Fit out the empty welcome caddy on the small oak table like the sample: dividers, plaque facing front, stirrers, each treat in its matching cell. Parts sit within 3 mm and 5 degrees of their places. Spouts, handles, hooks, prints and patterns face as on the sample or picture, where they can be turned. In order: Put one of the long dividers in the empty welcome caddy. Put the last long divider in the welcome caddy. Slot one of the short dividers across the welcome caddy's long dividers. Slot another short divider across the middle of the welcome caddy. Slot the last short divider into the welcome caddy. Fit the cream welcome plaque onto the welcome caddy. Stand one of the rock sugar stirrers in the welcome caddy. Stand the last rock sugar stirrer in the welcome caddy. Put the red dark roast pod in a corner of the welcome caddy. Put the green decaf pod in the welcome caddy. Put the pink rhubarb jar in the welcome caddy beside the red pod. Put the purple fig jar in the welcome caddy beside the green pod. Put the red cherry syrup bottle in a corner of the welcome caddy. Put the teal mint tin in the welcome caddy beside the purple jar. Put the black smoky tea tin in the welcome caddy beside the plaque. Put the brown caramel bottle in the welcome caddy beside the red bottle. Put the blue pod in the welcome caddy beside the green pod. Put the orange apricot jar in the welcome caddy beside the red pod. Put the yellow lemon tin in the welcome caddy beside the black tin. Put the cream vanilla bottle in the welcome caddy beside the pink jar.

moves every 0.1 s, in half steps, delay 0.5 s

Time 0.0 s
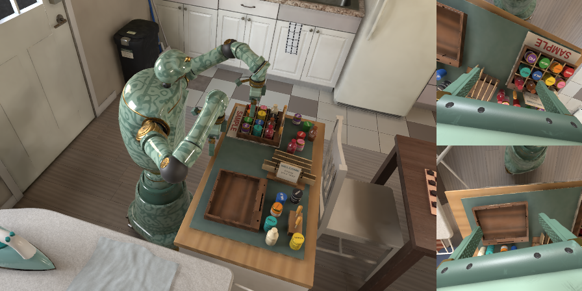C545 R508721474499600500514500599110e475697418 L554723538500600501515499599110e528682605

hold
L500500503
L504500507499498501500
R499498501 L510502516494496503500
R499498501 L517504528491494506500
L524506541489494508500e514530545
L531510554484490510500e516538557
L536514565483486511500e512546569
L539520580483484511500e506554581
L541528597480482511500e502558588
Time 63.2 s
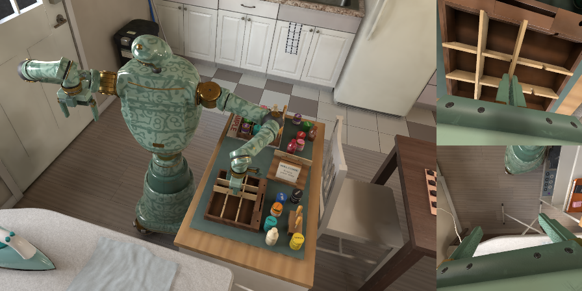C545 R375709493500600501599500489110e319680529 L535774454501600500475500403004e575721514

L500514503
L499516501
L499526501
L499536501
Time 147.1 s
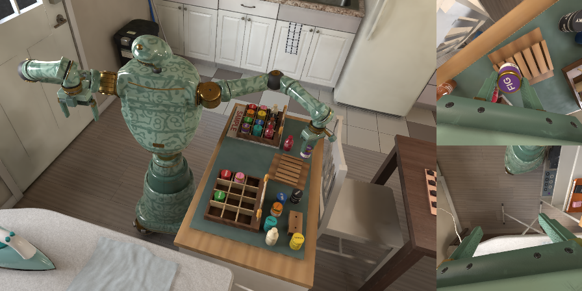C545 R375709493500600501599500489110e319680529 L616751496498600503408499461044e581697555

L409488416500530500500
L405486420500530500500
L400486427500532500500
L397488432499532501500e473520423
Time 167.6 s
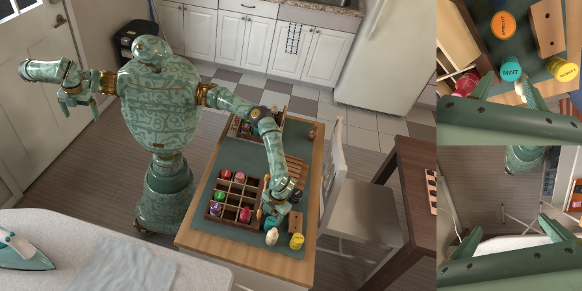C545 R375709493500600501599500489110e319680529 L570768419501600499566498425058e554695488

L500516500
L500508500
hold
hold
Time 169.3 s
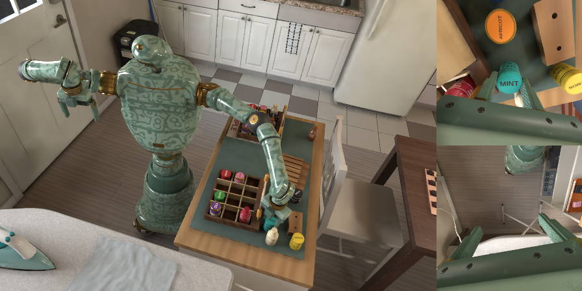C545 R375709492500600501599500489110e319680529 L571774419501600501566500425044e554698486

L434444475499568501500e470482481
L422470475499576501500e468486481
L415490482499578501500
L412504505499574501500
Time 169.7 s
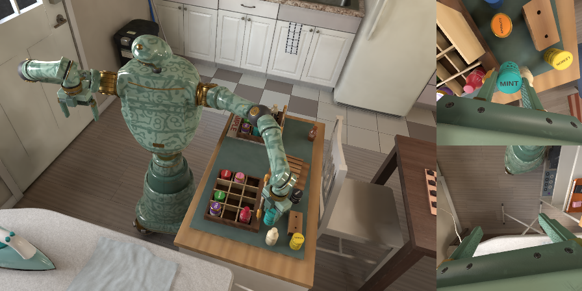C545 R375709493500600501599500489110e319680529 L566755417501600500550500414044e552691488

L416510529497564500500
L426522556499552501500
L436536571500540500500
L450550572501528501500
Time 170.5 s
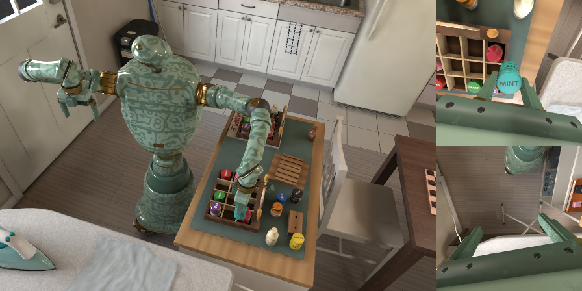C545 R375709493500600501599500489110e319680529 L534753421499600499459499409044e553685491

hold
L500500503
hold
L501498501
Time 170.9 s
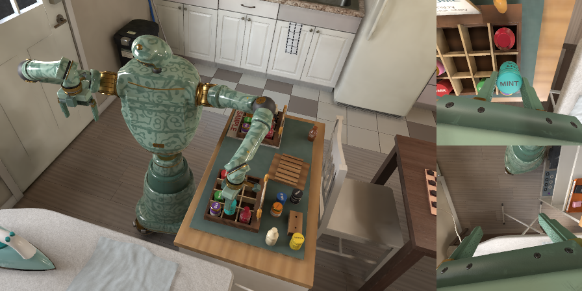C545 R375709493500600501599500489110e319680529 L528762430499600499449499414044e558687494

L503500500
L504502501
L506504503501500499500
L506504503
L506506503501500499500
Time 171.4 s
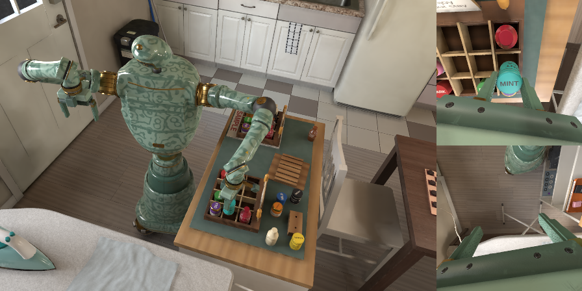C545 R375709493500600501599500489110e319680529 L528763431499600499450499414044e558687494

L506510503501500499500
L504524501
L500536500
L500540500
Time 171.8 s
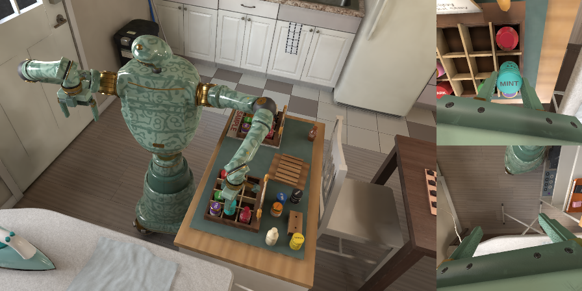C545 R375709493500600501599500489110e319680529 L529764431499600500450500414044e558688494

L500536500
L499524501
L499514501
hold
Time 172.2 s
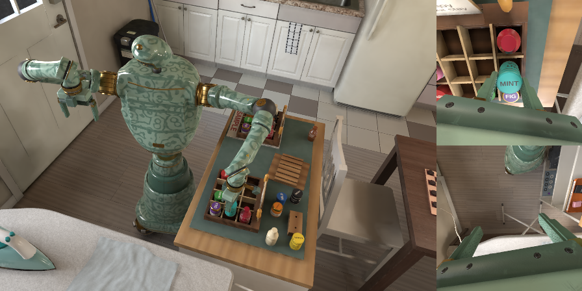C545 R375709493500600501599500489110e319680529 L529769431500600501450501414044e558689493

hold
hold
L500502500500500500510
L500502500500500500507
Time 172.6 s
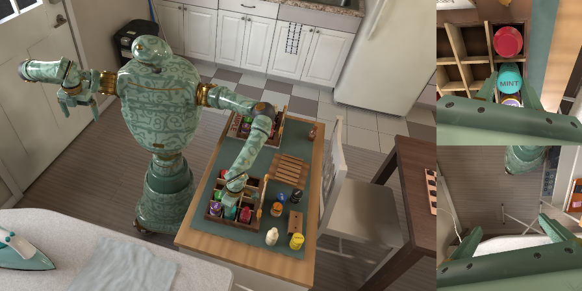C545 R375709493500600501599500489110e319680529 L529775431500600501450500414044e557692492

L500500500
hold
L501492501
L501482501
L506466503500496500500
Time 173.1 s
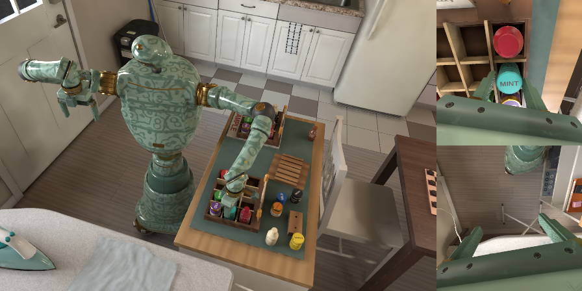C545 R375709493500600501599500489110e319680529 L529775431500600501449501414051e557692491

L514446506500492500500
L531434512500482500500
L555432519500472500500e532484544
L579438526500460500506
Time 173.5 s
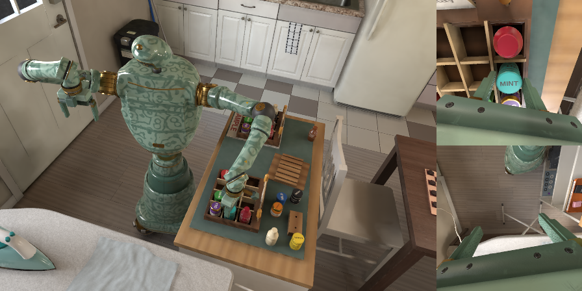C545 R375709493500600501599500489110e319680529 L530774431500600501450500414051e557691492

L597446531500450500500
L607458535500444500500
L613470535499440499500
L616484535500440497500
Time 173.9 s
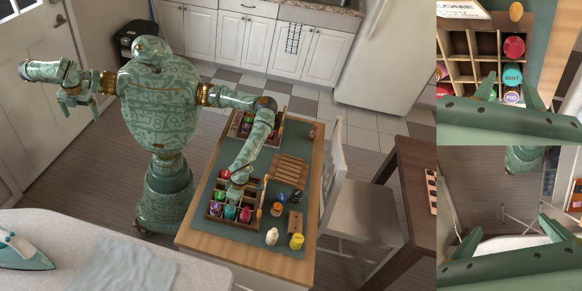C545 R375709493500600501599500489110e319680529 L536761433500600500461500408051e562687499

L617498537501440499500
L616512538500440500500e529538541
L614526537500440500500e525544534
L613536535500442497500e520546528
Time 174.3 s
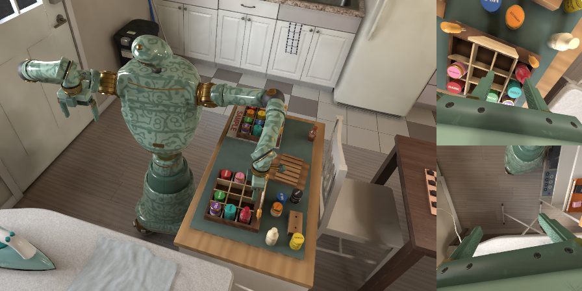C545 R375709493500600501599500489110e319680529 L558752440500600499500499400057e571688512

L607544535500444497500
L592548531500452497500
L569550522501464499500
L547542513501476499500
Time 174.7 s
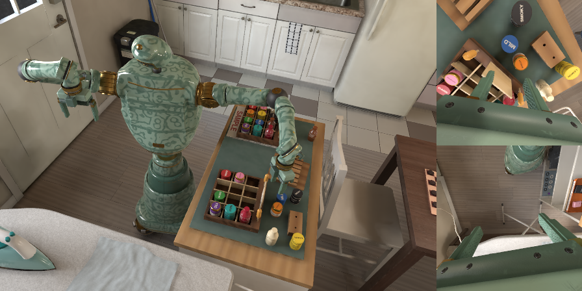C545 R375709493500600501599500489110e319680529 L582753448500600498542499409057e577695521

L523530506499488499500
L508518503499496499500
hold
hold
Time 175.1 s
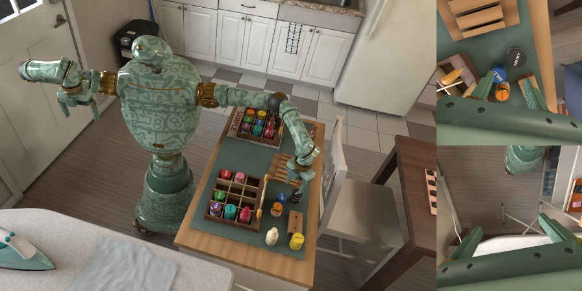C545 R376709493500600501599500489110e319680529 L600763454501600499570499429057e579702524

hold
L500502500
L501508501503500500500
L504516501
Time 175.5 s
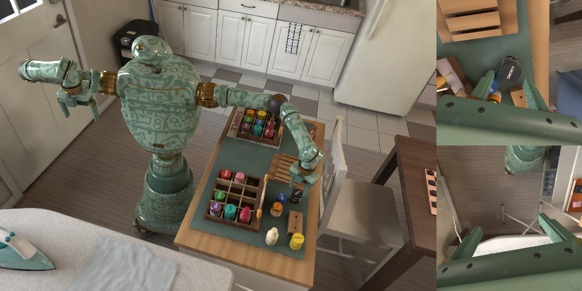C545 R375709493500600501599500489110e319680529 L604768455501600499574498433057e579703523

L504522501501498501496
L503526503501498501500
L501528501501500501496
L500524500
L500516500
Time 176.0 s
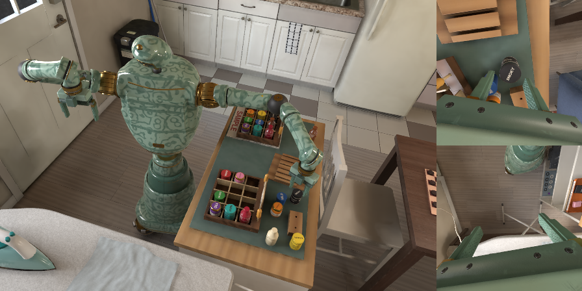C545 R375709493500600501599500489110e319680529 L604770455501600500574499433057e578702522

hold
L500500500
L500500500500500500496
hold
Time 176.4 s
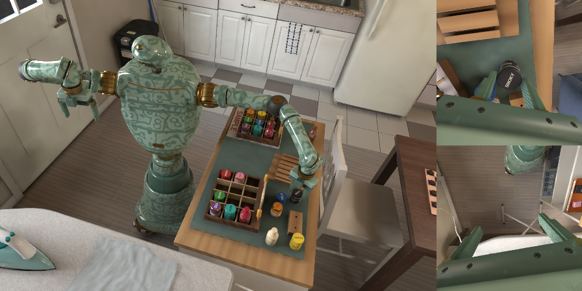C545 R375709493500600501599500489110e319680529 L604776455500600501574501433049e577703520

L500500500500500500496
hold
L500498503500500500496
hold
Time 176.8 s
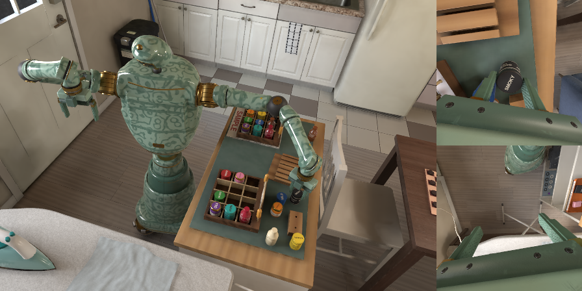C545 R375709493500600501599500489110e319680529 L604777455500600501574500433045e577703519

hold
L500498500
hold
L500496500
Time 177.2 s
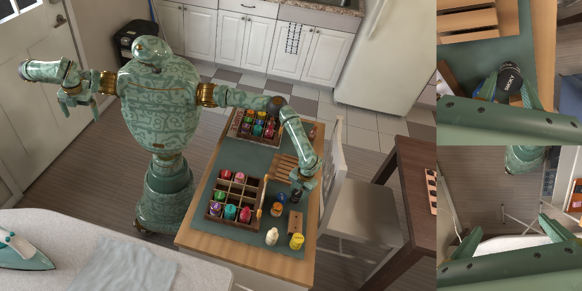C545 R375709493500600501599500489110e319680529 L604777455500600501574501433044e577703519

L500488500
L499472501
L494448503500506500500
L489426503500514500500
L476418504500530500500
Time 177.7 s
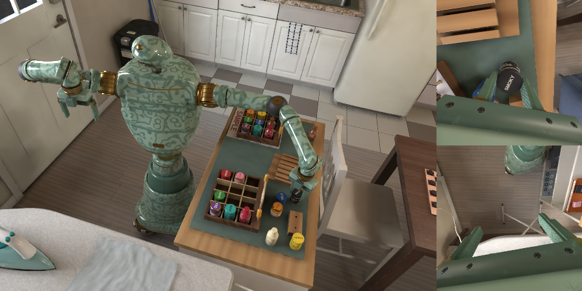C545 R375709493500600501599500489110e319680529 L604777455500600501574501433044e577703519

L465420504500548500500
L452432505499564501500
L441446505500576503500
L438454505500584503500
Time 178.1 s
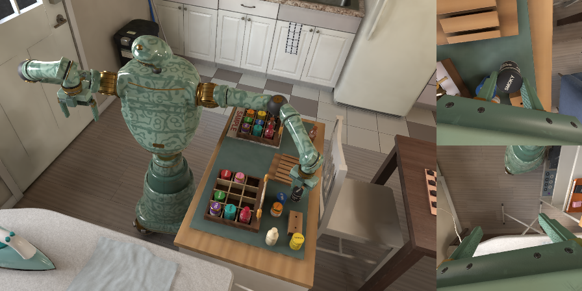C545 R376709493500600501599500489110e319680529 L604769455500600501572500431044e578701522

L438456505499586501500
L435456505499586501500
L435458505499586501500
L436466506500586500500
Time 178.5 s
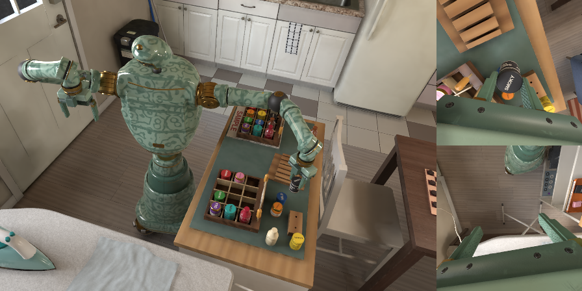C545 R375709493500600501599500489110e319680529 L596753456500600499542499409044e579702527

L436474506500586500500e499496496
L436486506499586501500
L438494505499584501500
L438498505499584501500
